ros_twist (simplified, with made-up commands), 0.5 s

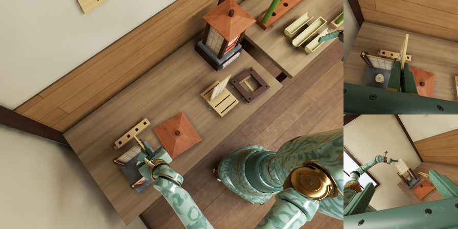R 393 -124 568, 15 99 -7, 92 -17 -35, 110. L 384 649 407, 69 15 -71, 22 -98 1, 4. Base. Camera 248 607 1215, 26 -13 -96, -44 -90 1

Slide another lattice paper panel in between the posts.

right_twist: {linear: {x: 0.000, y: 0.000, z: 0.000}, angular: {x: 0.00, y: 0.00, z: 0.00}}
right_gripper: {position: 0.110}
left_twist: {linear: {x: 0.001, y: 0.000, z: -0.042}, angular: {x: 0.00, y: 0.00, z: 0.00}}
left_gripper: {position: 0.000}
cmd_vel: {linear: {x: 0.000, y: 0.000}, angular: {z: 0.000}}
